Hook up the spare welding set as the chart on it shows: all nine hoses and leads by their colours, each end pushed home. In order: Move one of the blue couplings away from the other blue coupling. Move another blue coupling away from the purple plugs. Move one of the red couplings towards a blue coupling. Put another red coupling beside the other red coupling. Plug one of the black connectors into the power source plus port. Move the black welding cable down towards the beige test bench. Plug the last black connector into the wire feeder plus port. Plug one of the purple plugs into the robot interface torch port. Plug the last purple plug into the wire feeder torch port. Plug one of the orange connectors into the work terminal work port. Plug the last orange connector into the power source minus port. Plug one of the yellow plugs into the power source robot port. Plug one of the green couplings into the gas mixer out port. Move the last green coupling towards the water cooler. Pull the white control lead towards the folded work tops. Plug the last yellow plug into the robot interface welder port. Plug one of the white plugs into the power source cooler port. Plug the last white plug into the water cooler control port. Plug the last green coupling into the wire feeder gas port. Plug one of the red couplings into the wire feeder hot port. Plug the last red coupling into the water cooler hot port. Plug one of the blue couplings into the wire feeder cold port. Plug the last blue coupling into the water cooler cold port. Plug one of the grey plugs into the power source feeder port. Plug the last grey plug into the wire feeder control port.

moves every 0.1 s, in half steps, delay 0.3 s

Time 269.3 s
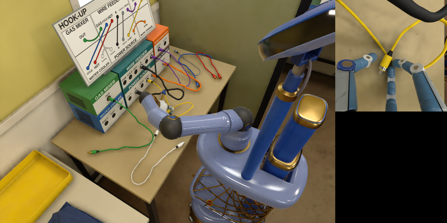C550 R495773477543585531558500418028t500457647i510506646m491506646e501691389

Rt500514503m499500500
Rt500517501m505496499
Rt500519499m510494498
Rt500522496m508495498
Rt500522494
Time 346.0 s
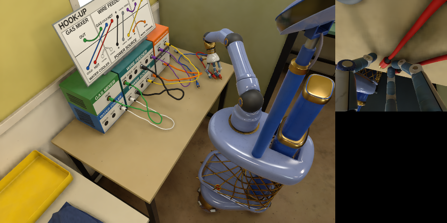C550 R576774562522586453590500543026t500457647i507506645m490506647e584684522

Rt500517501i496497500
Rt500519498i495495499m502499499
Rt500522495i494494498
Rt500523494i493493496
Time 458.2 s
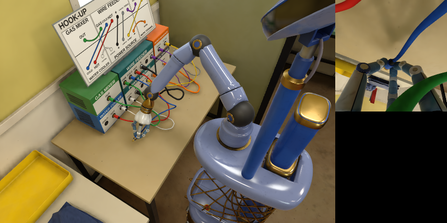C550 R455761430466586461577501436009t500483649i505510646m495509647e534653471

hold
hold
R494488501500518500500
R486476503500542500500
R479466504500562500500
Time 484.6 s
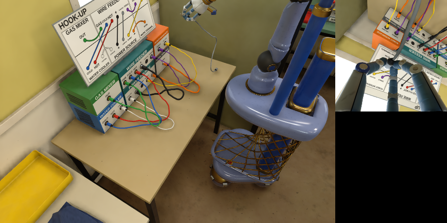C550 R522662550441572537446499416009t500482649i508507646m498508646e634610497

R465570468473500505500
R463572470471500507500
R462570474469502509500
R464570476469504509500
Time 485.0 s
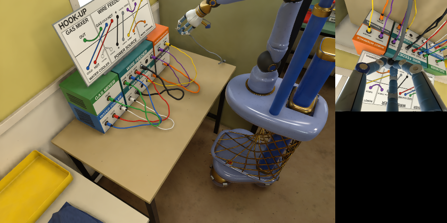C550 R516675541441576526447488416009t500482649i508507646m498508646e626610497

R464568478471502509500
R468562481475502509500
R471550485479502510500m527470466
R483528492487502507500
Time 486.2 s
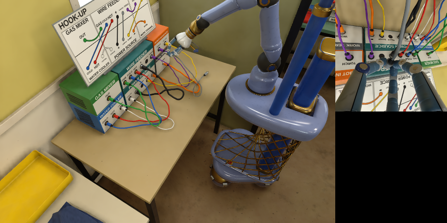C550 R500704530432573499448450431009t500481649i508507646m498508646e601613496

R495582487507502495500
R495592485507502495500e438524494
R496598483507502495500m526469466
R491596485507502495500e422540474
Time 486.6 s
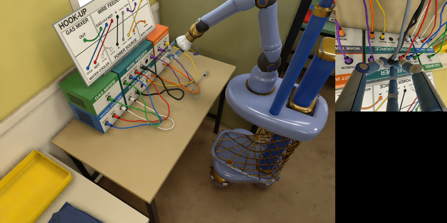C550 R500710529433574500447452430009t500481649i508507646m498508646e598614497

R479582492502502496500e418548461
R464564498e420554460
R453550503496502502500e427556464
R447540507493502505500e433560469
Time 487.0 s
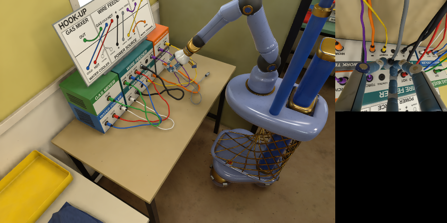C550 R499731526436577504444458429009t500481649i508507646m498508646e583621494

R445536508493500505500e440562478
R443536508493500505500
R443536508491500505500
R445536510491500507500
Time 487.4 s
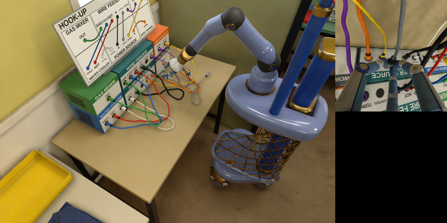C550 R489743526436577503444456430009t500481649i508507646m498508646e566633486

R445536506493500507500
R447534503493500505500m526468467
R458524494
R471516487
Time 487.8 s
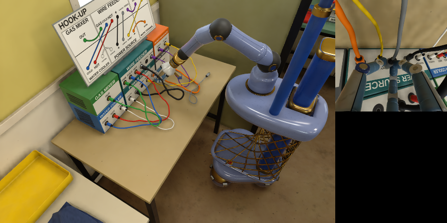C550 R477752528433575499446450432009t500481649i508507646m498508646e556645488

R478512482
R478512480
R478512478
R482510480
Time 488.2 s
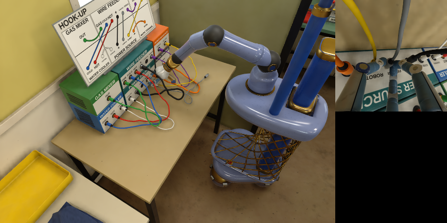C550 R468758527432573496447447434009t500481649i508507646m498508646e551653489

R489506489
hold
R500498500500502500500
R500498500t501538475i469475466m525468467
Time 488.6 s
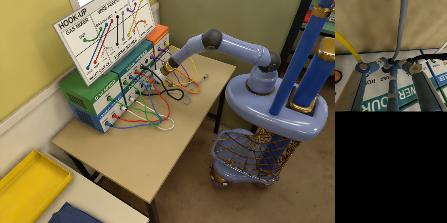C550 R463761523432573496447447434009t500481649i508507646m498508646e549657487

hold
hold
R494496501500504498500
R488494503498508498500
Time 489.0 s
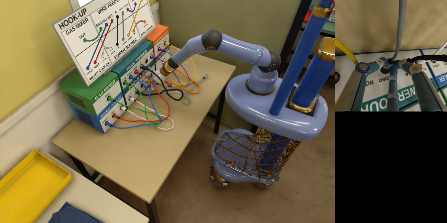C550 R463761522432573497447447434009t500481649i508507646m498508646e549657487

R487494505498508498500
R489498505t501539475m524468468
R489498507
R489500507
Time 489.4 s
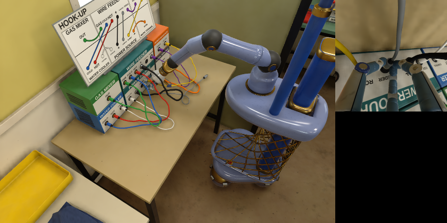C550 R461760523432573498444447436009t500481649i508507646m498507646e549657487

R491500507
hold
hold
hold
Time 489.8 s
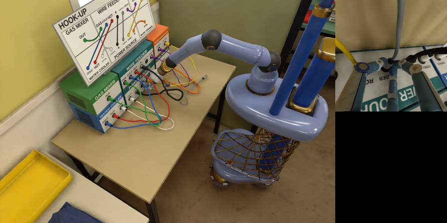C550 R459760524432574499443447437009t500481649i508506646m498507646e548658489

hold
R489500505500502498500
R481498508498504498500t501539475i469476467m523467469
R477498512
R476498514500504500500t500541473i465479466m531476465
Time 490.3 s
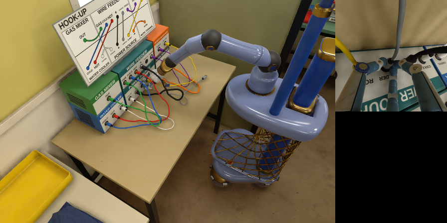C550 R459760524433574499443447437009t500481649i508506646m498507646e548658489

R483498508
hold
R490498501500498502500
R498500498502496502500
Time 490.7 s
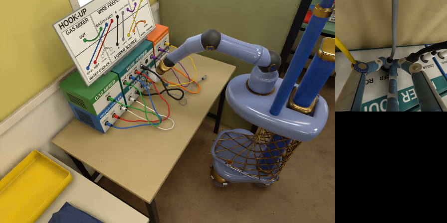C550 R457760525434575499441447439008t500479650i509504646m499506645e548659490

R500500498
R500498498502496502500
R496498500
R492498501
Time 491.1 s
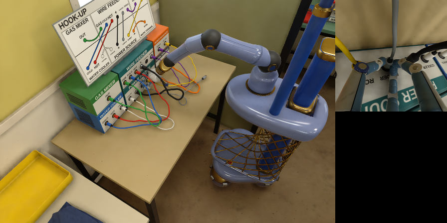C550 R458760525434575500441447439009t500479649i509505646m499507645e548658490

hold
hold
R494498501
R494498501500498502500t500525487i480489486m516484484
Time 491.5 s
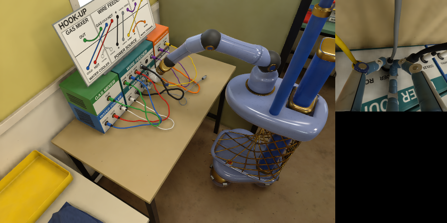C550 R458760525433575499442448438009t500480649i509505646m499507645e548658490

Rt500491498i501501501m490499502
Rt500490496
Rt500490496m491500502
R498500502t500487497
Rt500486501m491501502
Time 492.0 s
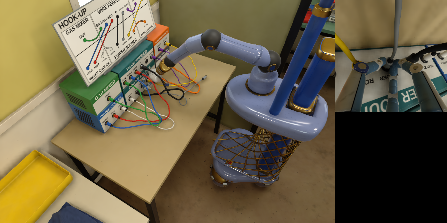C550 R457760525433574499442447438010t500478649i510505646m499506645e548659490

Rt500491503m487501503
Rm483502503
Rt500500503m481502504
Rm479503505
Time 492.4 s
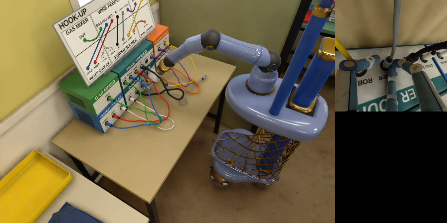C550 R457760525433574499443447437020t500465645i510506647m494505645e548659490

Rt500501500m478503506
Rm479503506
Rm481503506
R497496508498502502500
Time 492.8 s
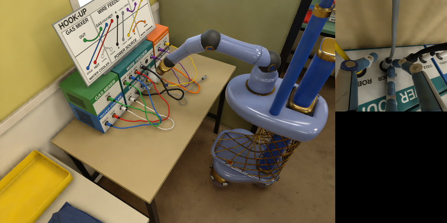C550 R457760524433574498443447437026t500458649i510506647m491505645e548659490

R505486509489502505500m483504506
R515474508483502510500
R521468508481500512500m487505504
R527464511483500510500m494505501
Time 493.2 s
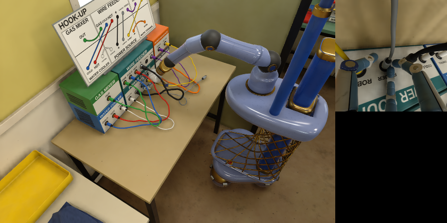C550 R457760524432573497444445438027t500459648i510506647m489505647e548659490

R540462518496498504500m503503498
R554458524506498497500t500501500m505502498
R567452517509498495500t500503499
R574448506506498497500t500504499
